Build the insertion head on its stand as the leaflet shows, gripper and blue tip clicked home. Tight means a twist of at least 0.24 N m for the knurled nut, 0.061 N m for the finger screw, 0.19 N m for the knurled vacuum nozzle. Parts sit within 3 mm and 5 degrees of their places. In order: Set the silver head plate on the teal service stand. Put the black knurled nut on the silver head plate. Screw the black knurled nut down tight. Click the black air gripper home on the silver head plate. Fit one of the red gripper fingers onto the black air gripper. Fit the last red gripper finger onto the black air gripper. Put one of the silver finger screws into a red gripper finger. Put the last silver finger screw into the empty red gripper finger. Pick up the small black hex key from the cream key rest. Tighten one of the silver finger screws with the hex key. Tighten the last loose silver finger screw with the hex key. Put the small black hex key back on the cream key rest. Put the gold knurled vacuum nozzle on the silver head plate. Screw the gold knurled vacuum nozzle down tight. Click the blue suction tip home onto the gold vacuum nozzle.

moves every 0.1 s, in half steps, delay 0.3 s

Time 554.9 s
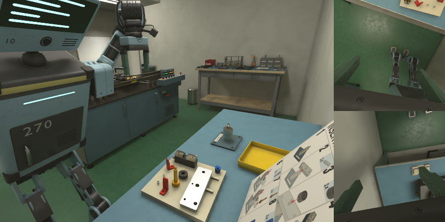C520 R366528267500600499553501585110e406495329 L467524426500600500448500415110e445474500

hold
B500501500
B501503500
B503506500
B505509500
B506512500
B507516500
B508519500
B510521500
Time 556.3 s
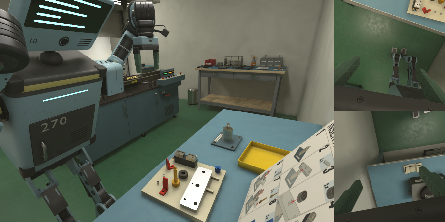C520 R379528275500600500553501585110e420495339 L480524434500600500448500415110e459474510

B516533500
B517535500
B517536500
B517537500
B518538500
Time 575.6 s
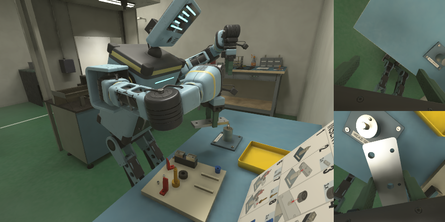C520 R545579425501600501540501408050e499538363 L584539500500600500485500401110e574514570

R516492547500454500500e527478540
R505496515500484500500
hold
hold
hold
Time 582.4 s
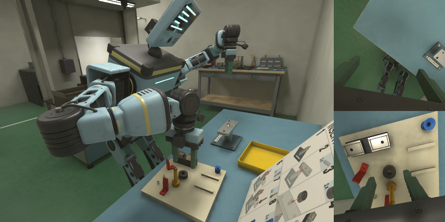C520 R508596369500600500586500449054e437544338 L584539500500600500485500401110e574515570

hold
hold
R500506500
R500512500
R498516499
R500516500
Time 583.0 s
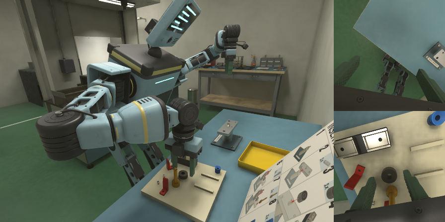C520 R508600369500600500586500449054e437545339 L584539500500600500485500401110e574515570

R500514500
R500512500
hold
hold
hold
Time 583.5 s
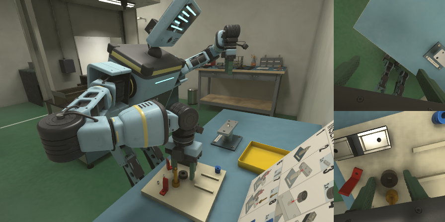C520 R508604369500600500586500449054e437547339 L584539500500600500485500401110e574515570

R500500500500500500495
hold
hold
R500500500500500500495
hold
R500500500500500500495
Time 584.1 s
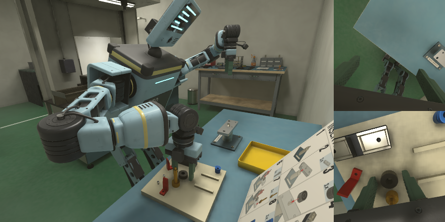C520 R508605369500600500586500449049e437547339 L584539500500600500485500401110e574515570

hold
R500500500500500500495
hold
R500500500500500500495
hold
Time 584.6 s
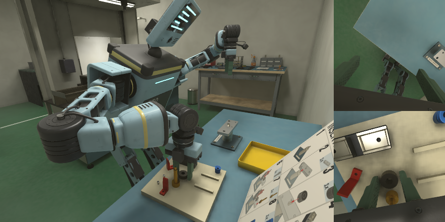C520 R508605369500600500586500449034e437547339 L584539500500600500485500401110e574515570

R500500500500500500495
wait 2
R502468504500496500500e504482498
R508438510500488500500
R526428530500468500500
R544434550500444500500
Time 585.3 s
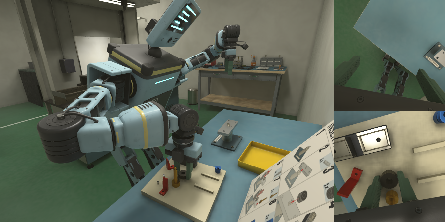C520 R508602369500600500586500450032e437546339 L584539500500600500485500401110e574515570

R561448565500426500500
R569464572502418501500
R570472577502414501500e607486525
R570472577501414498500
R570472577501414498500
